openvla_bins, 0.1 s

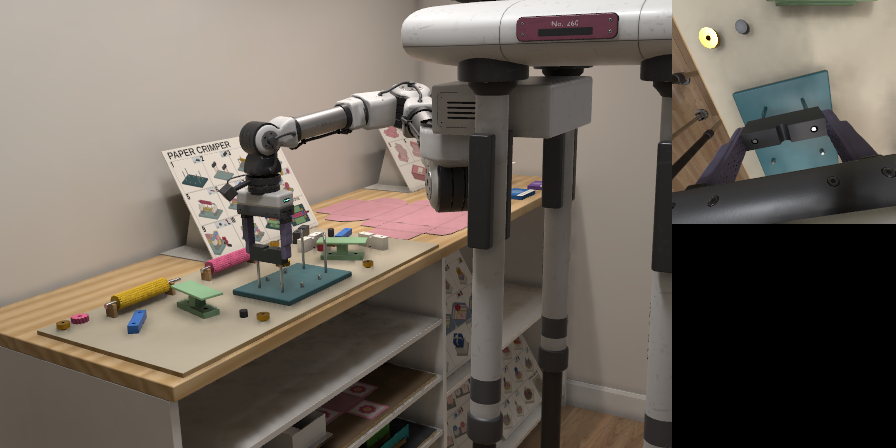R -136 52 1570, 5 97 24, -81 -10 57, 83. Base. Camera 1381, -4 -97 -23

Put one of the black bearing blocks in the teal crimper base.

128 140 131 128 128 128 170 128 128 128
